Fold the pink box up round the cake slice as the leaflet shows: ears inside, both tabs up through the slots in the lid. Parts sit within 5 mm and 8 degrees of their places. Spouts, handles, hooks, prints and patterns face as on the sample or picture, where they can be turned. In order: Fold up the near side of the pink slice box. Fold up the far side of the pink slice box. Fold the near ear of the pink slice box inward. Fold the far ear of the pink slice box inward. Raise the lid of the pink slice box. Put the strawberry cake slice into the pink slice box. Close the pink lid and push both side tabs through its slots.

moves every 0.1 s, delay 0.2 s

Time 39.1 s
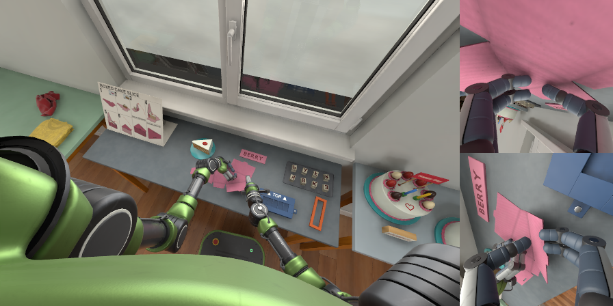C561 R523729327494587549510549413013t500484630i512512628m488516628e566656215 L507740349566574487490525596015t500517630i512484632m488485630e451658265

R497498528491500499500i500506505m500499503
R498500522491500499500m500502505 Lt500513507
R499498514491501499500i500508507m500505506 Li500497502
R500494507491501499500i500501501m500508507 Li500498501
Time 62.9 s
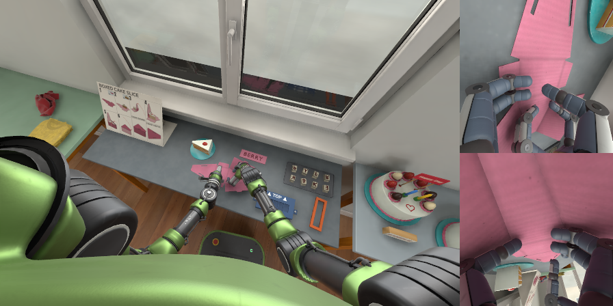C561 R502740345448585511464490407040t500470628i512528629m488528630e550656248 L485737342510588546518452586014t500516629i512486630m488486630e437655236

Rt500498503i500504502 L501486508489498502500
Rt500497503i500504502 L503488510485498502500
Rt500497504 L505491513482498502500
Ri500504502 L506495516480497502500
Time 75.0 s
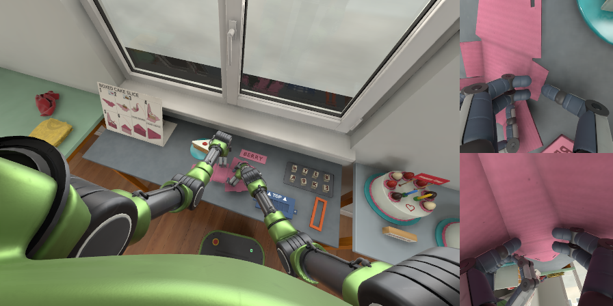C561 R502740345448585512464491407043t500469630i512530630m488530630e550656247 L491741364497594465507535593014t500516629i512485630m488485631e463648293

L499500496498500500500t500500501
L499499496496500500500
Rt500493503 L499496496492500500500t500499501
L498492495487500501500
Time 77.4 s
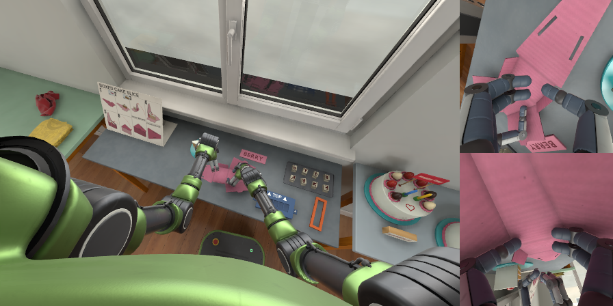C561 R502740345448585512464491407043t500470629i512529631m488530630e551656247 L478731354512593465471537588014t500516630i512485630m488485631e454655277

L479499504500478500500
L479499503500478500500
Ri500501500 L479499503500478500500
Ri500501501 L479499503500477500500
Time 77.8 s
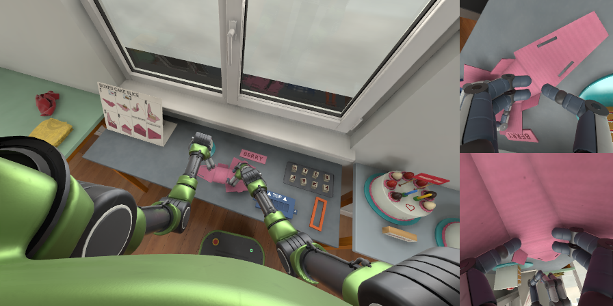C561 R502740345448585512464491407043t500470629i512530630m488530630e551656248 L471731355521593469448537577014t500516630i512485630m488485631e453655276

Rt500488505 L479499504500477500500
Ri500501501 L480499504500477500500
Rt500488504 L480499504499478501500
L480499503499478501500
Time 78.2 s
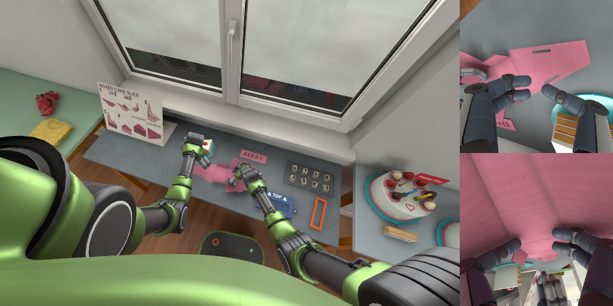C561 R502740345448585512464491407043t500469629i512530631m488530630e551656248 L463730357529593476429538560014t500516630i512485630m488485631e451656275

L479500503500478500500
L478501503500479500500
L477506503500481500500
Rt500488504 L476512503500486501500
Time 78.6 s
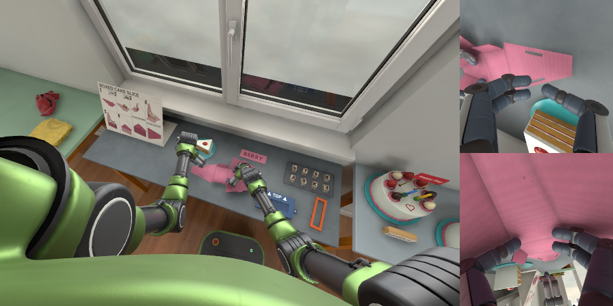C561 R502740345448585512464491407043t500469629i512530631m488530630e551656247 L456730358534593485416538539014t500516630i512485630m488485631e449656276

L477516503500491501500
L481515502500495500500
L487511501
Ri500501500
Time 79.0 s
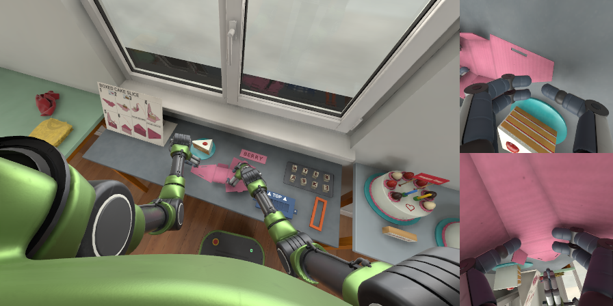C561 R502740345448585512464491407044t500469629i512530631m488530630e551656248 L448734359536593490410537524014t500516630i512485630m488485631e448655277

L498502500
hold
hold
Rt500488504
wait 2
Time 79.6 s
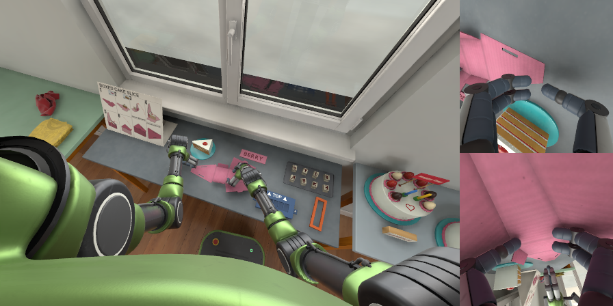C561 R502740345448585512464491407044t500469629i512530631m488530630e551656247 L446736359537593491410538523014t500516630i512485630m488485631e447655278

hold
L501502499
L501504498
L501507496500499500500
L501509495500498500500
L501510493500497500500
Rt500487504 L501510493500497501500
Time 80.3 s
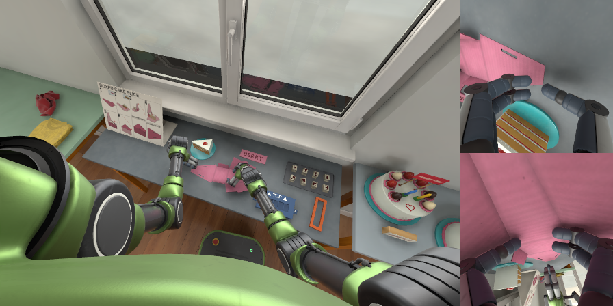C561 R502740345448585512464491407044t500469629i512530631m488530630e551656247 L446737359537593491410538523014t500516630i512485630m488485631e447655277

L501508495
Ri500500501 L501505497500499500500
Ri500499500 L501502499
L503501499
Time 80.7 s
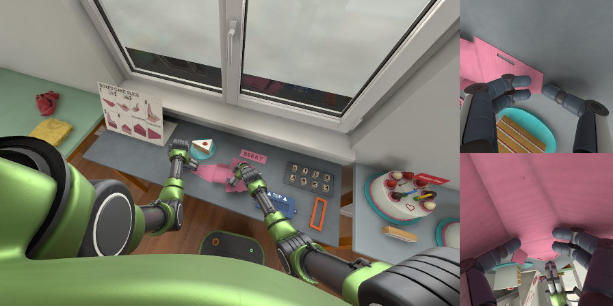C561 R502740345448585512464491407044t500469629i512530631m488530630e551656247 L446740357536593492409537520014t500516630i512485630m488485631e447656276

L505501499
L507501499
Rt500488504 L506501499
Lt500501501
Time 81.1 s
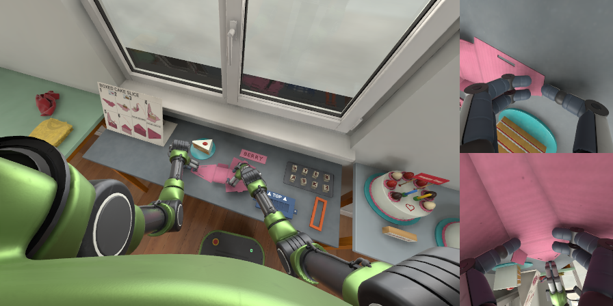C561 R502740345448585512464491407044t500469629i512530631m488530630e551656248 L447741356537593492409538520014t500516629i512485630m488485631e448656275

L504501500
L503499500499500498500
L503495500499500495500t500499501
L503490500499500493500
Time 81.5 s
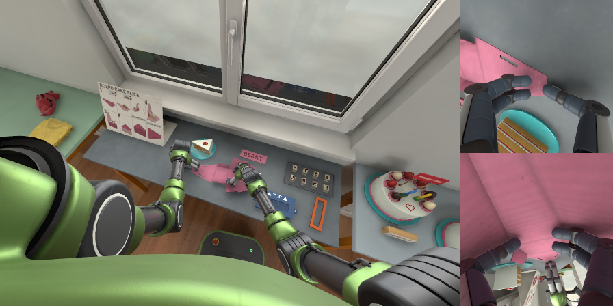C561 R502740345448585512464491407044t500468629i512530631m488530630e551656248 L448740356536593492409537520015t500517629i512485630m488485631e448656275

L503487500499500492500t500497499
Rt500489505 L503485500500499492500t500495498
L504484500501499493500
L506483499502498494500t500493497
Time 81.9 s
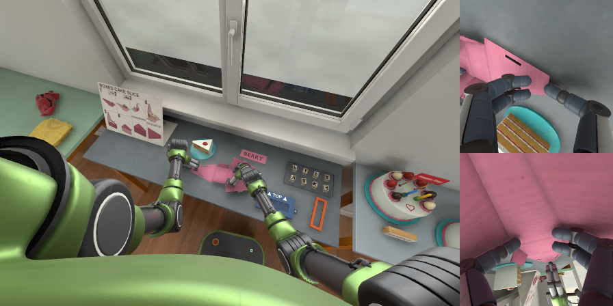C561 R502740345448585512464491407044t500468629i512530631m488530630e551656247 L448738356542590492412543519018t500520631i512485630m488485631e447656275

L509480499504497495500t500493497
L512476498506496496500t500492497
L516473497508495496500
R500509497497500501500 L520472496509494496500t500492497
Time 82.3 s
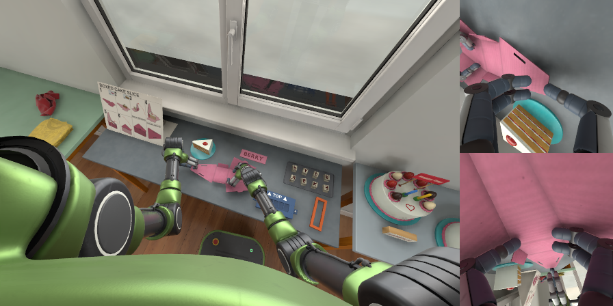C561 R502740345449585512464491407044t500469630i512530631m488530630e551656247 L449731356549587495415549518017t500519631i512485630m488485631e447656272

L524473495510494496500t500493498
L526475495510494496500
Rt500490504 L529478494510494496500t500498501
L531483494510494497500t500502503i500504500m500504500
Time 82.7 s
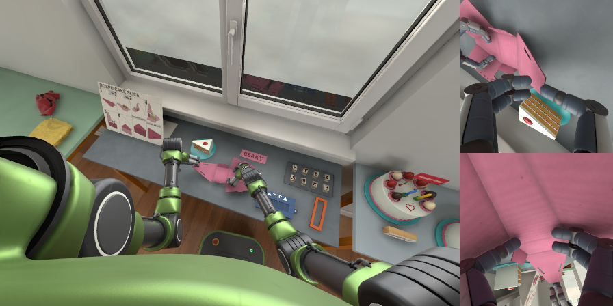C561 R502740345448585513463491407044t500468630i512530631m488530630e551656247 L454721355552585507415550518011t500513627i512485630m488485631e448658263

R501510498 L532490494509495500500t500505504i500505500m500505500
L530497494508496502500t500507505m500505500
Rt500491504 L524504495506497503500t500507505i500505500m500505500
L515504499505498503500i500505500m500505500
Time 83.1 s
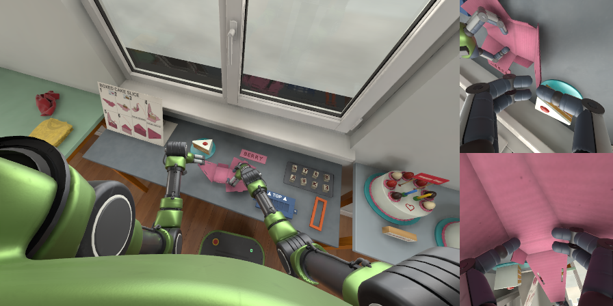C561 R502740345448585513463491407045t500468630i512530631m488530630e551656248 L462713354552582522415549518004t500508624i512487631m488487631e449658253

Li500505500m500505500
Rt500490503 Li500505500m500505500
L501500500t500498499i500500499m500501499
Lt500495498i500502498m500502498
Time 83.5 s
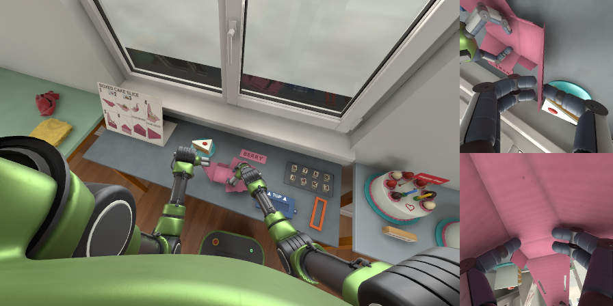C561 R502740345448585512464491407043t500469630i512530631m488530630e551656247 L468714352549583528413545519006t500515629i512492631m488493631e448658248

L502498500t500492496i500503497m500503497
L505496499500500501500t500493497
L512490498500500503500i500503499m500504498
Ri500501500 L519485496501500505500
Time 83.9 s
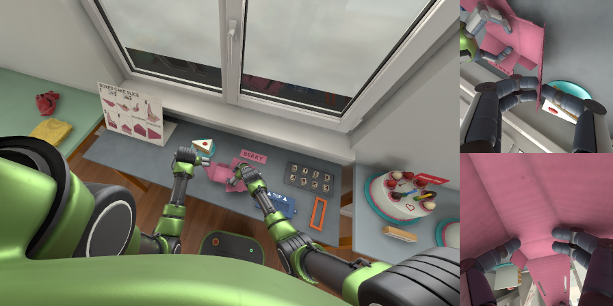C561 R502740345448585512464491407044t500469629i512530631m488530630e551656248 L469714352549583528413545519000t500512628i512495629m488495629e448658248

L525481495501500506500i500503499
L528479494501500506500
Rt500491504 L531479494501500506500m500505498
L533479493501500506500
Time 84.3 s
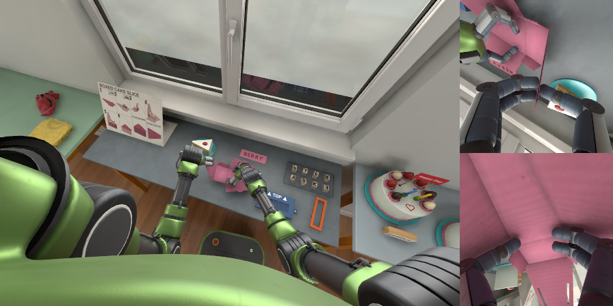C561 R502740345448585512464491407044t500469629i512530631m488530630e551656248 L474710351545585529411541519000t500511628i512496629m488495630e447657248

L534480493501500505500
L534480493501500504500
L533482494
L532484494m500507496
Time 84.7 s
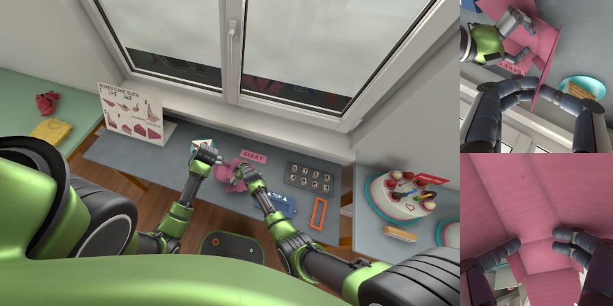C561 R502740345448585512464491407044t500469629i512530631m488530630e551656247 L485702349538587530408533520000t500511628i512496629m488495630e446658250

L532487494
L531490494
Ri500499500 L528493495
Rt500490504 L524494495500500500500t500496498i500501499m500505496
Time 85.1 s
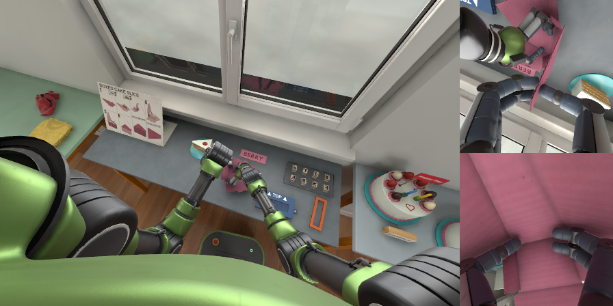C561 R502740345448585512464491407044t500469629i512530631m488530630e551656248 L496697346536588531407531520000t500511628i512497629m488495631e448658254

Rm500500501 L516496496t500498499i500501500m500502498
Lt500500499i500499500m500500499
Lt500502500i500498500m500499499
Lt500503500i500497500m500497499
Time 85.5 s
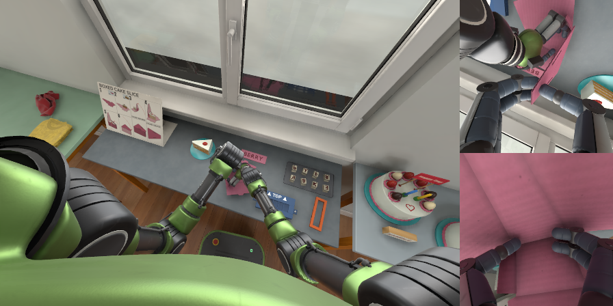C561 R502740345448585512464491407044t500469629i512530631m488530630e551656247 L504695344536588531407531520000t500512629i512496629m488494632e450658257

Lt500504500i500495500m500496499
Lt500513500i500484501m500483499
Lt500520503i500479501m500482499
L500500501t500519506i500480502m500480501
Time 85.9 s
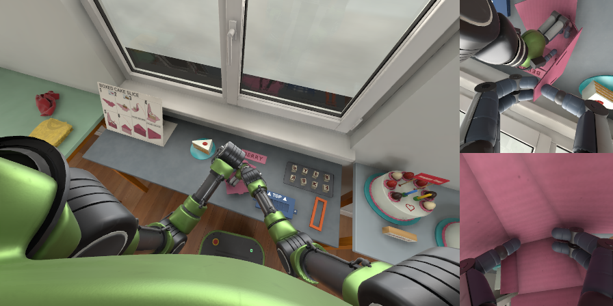C561 R502740345448585512464491407044t500468629i512530630m488530631e551656248 L505695344536588531407531520006t500516629i512493630m488491631e450658257

Lt500513506i500484502m500486501
Rt500492504
hold
hold
